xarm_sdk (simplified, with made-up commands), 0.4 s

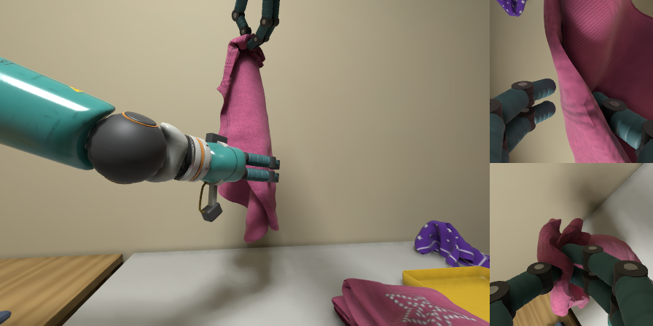R 625 -72 567, 63 1 -77, -52 -74 -43, 0, tips 0 -12 143, 12 -1 145, -12 0 146. L 585 -77 295, 70 -71 -13, 71 70 0, 28, tips 0 23 145, 12 -22 147, -12 -22 147. Base. Head -6 0. Camera 198 -9 311, 99 -10 0, -10 -99 0
right.set_servo_cartesian([624.9, -71.7, 567.4, -150.8, -27.7, -49.8])
right.set_gripper_position(0)
right.move_thumb(0.0, -12.4, 143.1)
right.move_index(11.5, -0.6, 144.6)
right.move_middle(-11.5, 0.0, 145.8)
left.set_servo_cartesian([585.2, -77.4, 295.3, 177.8, 82.6, 132.3])
left.set_gripper_position(191)
left.move_thumb(0.0, 23.3, 145.3)
left.move_index(11.5, -22.1, 146.7)
left.move_middle(-11.5, -22.1, 146.7)
base.move(0.0, 0.0, 0.0)
head.move(-5.8, 0.0)

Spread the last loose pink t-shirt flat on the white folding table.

right.set_servo_cartesian([624.8, -71.6, 567.6, -150.7, -27.7, -49.9])
right.move_thumb(0.0, 11.6, 129.5)
right.move_index(11.5, -19.1, 132.8)
right.move_middle(-11.5, -20.9, 133.0)
left.set_servo_cartesian([583.2, -77.2, 296.3, 178.0, 82.6, 132.5])
left.set_gripper_position(192)
left.move_thumb(0.0, 23.2, 145.4)
left.move_index(11.5, -22.6, 146.8)
left.move_middle(-11.5, -22.6, 146.9)
